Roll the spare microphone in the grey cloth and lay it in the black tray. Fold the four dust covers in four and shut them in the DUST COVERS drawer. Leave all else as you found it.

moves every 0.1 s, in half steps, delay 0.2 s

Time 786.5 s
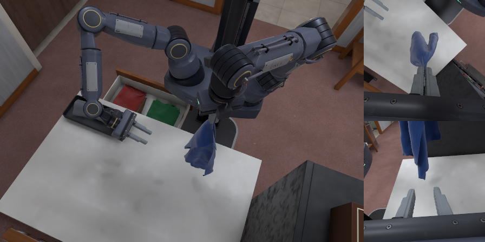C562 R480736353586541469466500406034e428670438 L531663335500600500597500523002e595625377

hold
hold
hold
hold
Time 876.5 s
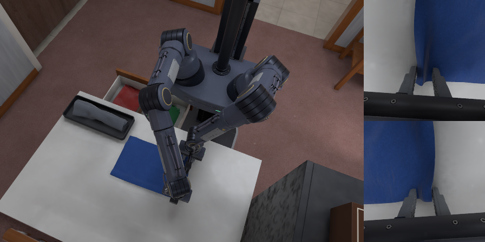C562 R507787308498600507595504468026e488684367 L521787349494600497405495532024e562659348

R497500503 L495502504
R497500503500500500497 L497502503500500500495
R495500504 L495502504
R495500504500500500495 L497502503500500500497
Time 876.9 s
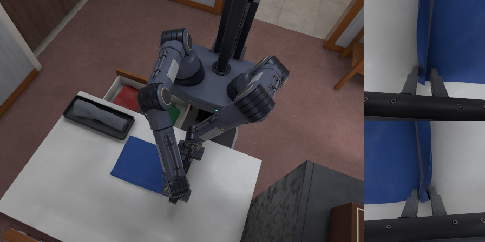C562 R507787309498600507595504468018e487684367 L520787350494600497405496532017e561659349

R495500504 L495502504
R494500502500500500493 L497502503500500500493
R494500502 L497502503
R494500502500500500494 L498504505
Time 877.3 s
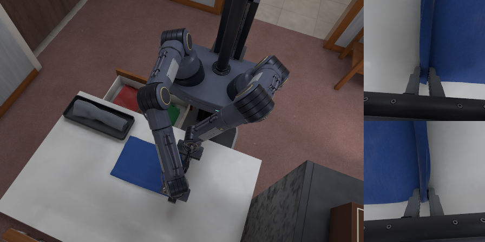C562 R506787309498600507595504468012e487684367 L520786350494600497405496532008e561659349

R494500502500500500494 L496504506
hold
R497500503 L497504503
hold
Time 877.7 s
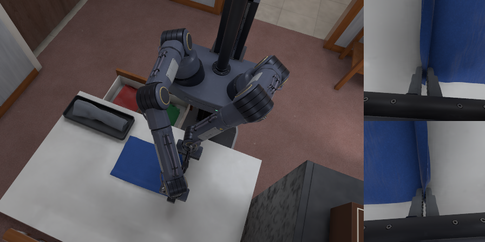C562 R505787309498600507595504468004e486684367 L519786350494600497405496532008e561660349

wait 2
R498496501 L500498504
R498492501 L500494504
R498486501 L499488503
R499480503 L499482503
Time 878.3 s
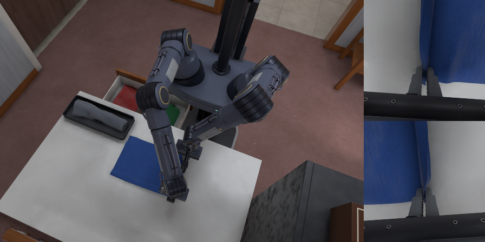C562 R505786309498600507595504468004e486683367 L518786350494600497405495532007e561659349

R497476503 L497476503
R493472505 L494474507
R491466504 L491468505
R487462505 L490462506
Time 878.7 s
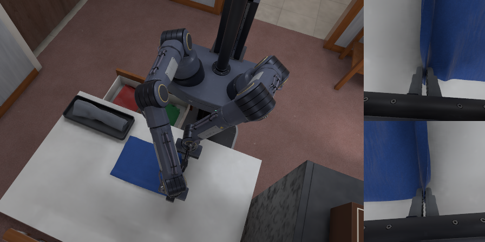C562 R504783310498600507595504468004e485680368 L518783351494600497405495532007e562657350

R485454506 L486454508
R484450508 L484450508
R481444507 L480446510
R481446507 L480446510e517482506
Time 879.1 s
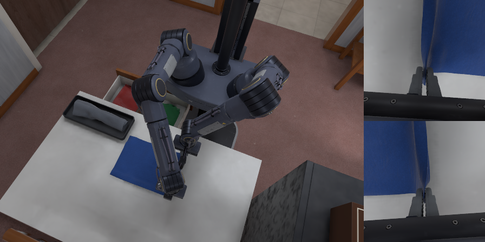C562 R501774310498600507595504468004e482674371 L515774352494600497405496532007e566652352

R487462505 L486462508e512490504
R495484504 Le506498500
hold
hold
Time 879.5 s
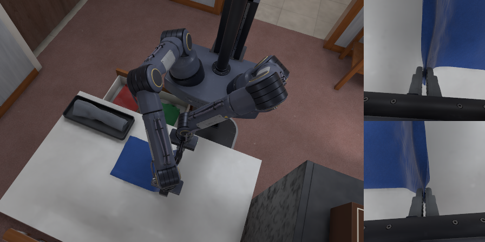C562 R498766312498600507595504468004e480669374 L512766353494600497405496532007e568649353

hold
hold
R490476506498504501500 L491476505499504498500
R476452511497508499500 L481454512499506496500
R470438516499510496500 L475440514497508497500
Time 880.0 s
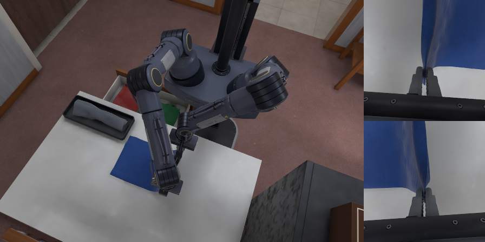C562 R498766312498600507595504468004e480668374 L512766353494600497405496532007e568649353

R470440518499508496500 L478442515499508498500
R470444516499508498500 L481444512499510498500
R470444516499508498500 L485446510499510498500
R470446518499510498500 L487446510499508496500
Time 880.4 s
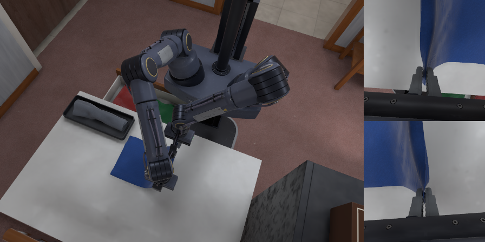C562 R492754314500600506593502462004e475660381 L507754355496600496407498537007e570644357

R471448520499510498500 L491448510499508496500e512490504
R471448520499514498500 L495448508499514498500e518490502
R469448520500520500500 L500448506500520500500
R467448526502524499500 L500448506500524500500
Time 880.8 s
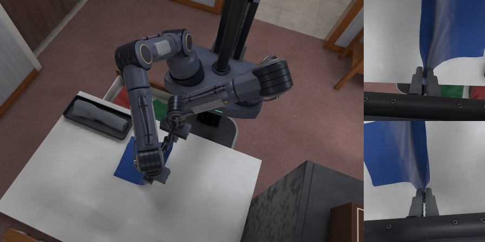C562 R485743318502600505590500456004e471653387 L504743357498600495410500544007e572642359

R466448528500524500500 L501448508500524500500
R467448530500524500500 L501450508500524500500
R468448529500524500500 L501450508500522500500
R471454531500522500500 L501454508500522500500
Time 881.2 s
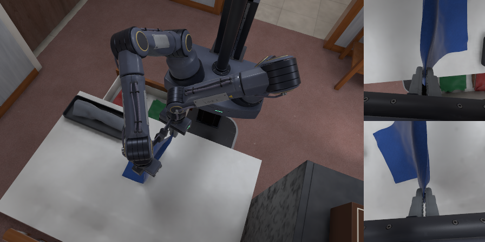C562 R479733323503600504581500442004e469647395 L504733358497600496419500558007e577638360

R474454532500522500500 L502456506500524500500
R480456531501524502500 L503458507500524500500
R486458529501524502500 L503460507500524500500
R491462527500526500500 L504462505500526500500
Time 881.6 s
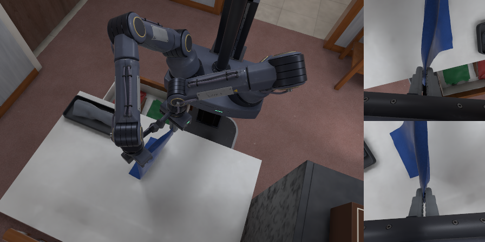C562 R473723329504600504571500429004e467641403 L504724359496600496429500571007e580637361

R494466528502528499500 L509466501499528498500
R497468531502530499500 L512468498499530498500
R502468533500530500500 L516470496500530500500
R504468537500532500500 L520470497500532500500e526500490
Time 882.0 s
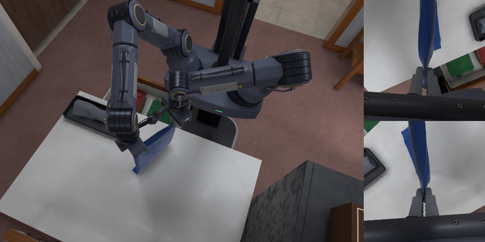C562 R470716334505600503556500417004e468637409 L505716359496600497444500583006e583635362

R504470539500532500500 L524472495500532500500
R504472539501530502500 L527472492500530500500
R507474540501530502500 L527474492500530500500
R510474541500532500500 L529474493500530500500
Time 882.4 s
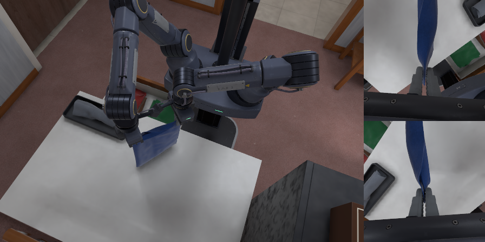C562 R471710342505600502536500407004e470631418 L509710358495600498464500593006e589635361

R512476542500532500500 L529476493500530500500
R514476542502530499500 L529478493500532500500
R515476539502530499500 L528478494499532498500
R517478538500530500500 L526480494499530498500
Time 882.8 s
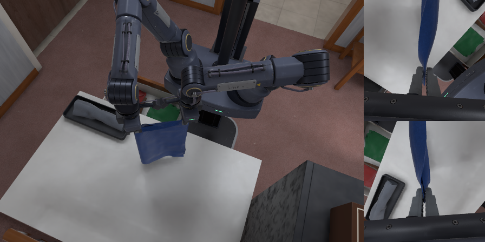C562 R472705350505600501515500401004e472627426 L514705356494600499484500599006e596634361

R520480540500530500500 L524480495500528500500
R524480540500530500500 L528482494500528500500
R530482538500528500500 L528482494500530500500
R533484536500528500500 L528484495500530500500
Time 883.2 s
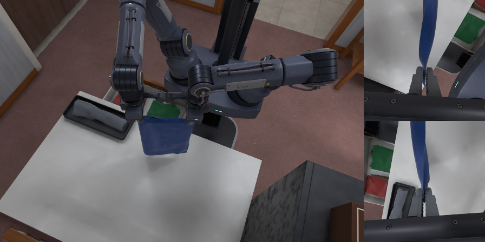C562 R476701357505600500493500400004e474624435 L519701355495600500506500600006e601633362

R536484538500528500500 L528484494500528500500
R541484540502530499500 L528486495499528498500
R540486538502528499500 L526488496499528498500
R526492522500518500500 L516492498500518500500
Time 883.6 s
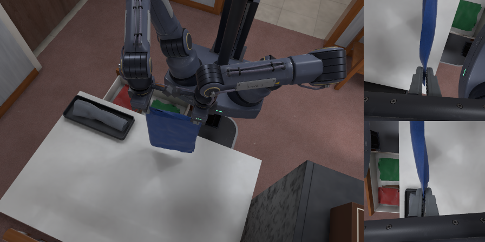C562 R483698365505600498473500404004e476623443 L525698353495600501527500596006e606633363

hold
hold
R501498502 L501500502
R501498504
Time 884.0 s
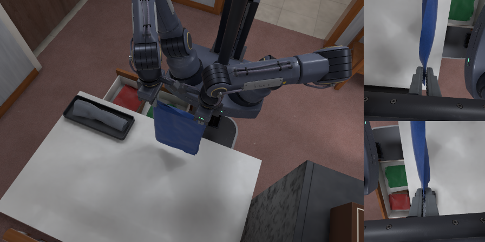C562 R487697368505600498462500407004e477622446 L527697352495600502537500593006e607633363

hold
L503498503
hold
L501498504
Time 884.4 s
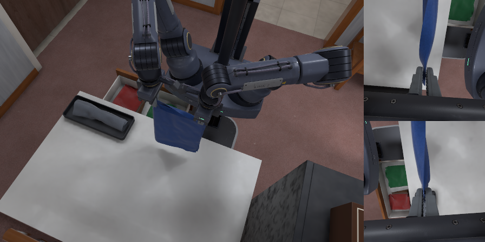C562 R487697369505600498463500407004e477622446 L527697353495600502537500593006e607633363

hold
hold
hold
hold
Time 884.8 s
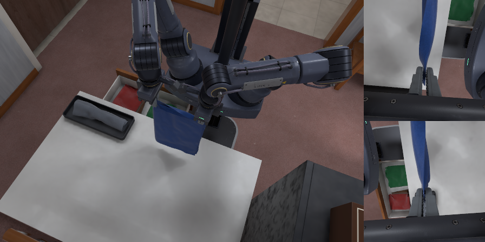C562 R487697369505600498463500407004e477622446 L527697353495600502537500593006e608633363

hold
hold
hold
hold
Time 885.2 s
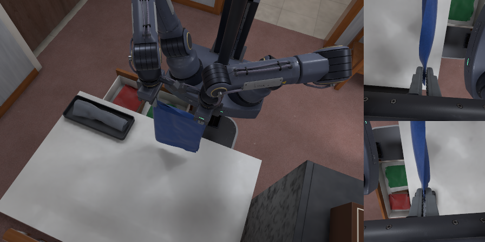C562 R487697369505600498463500407004e477622446 L527697353495600502537500593006e608633363

hold
hold
hold
hold
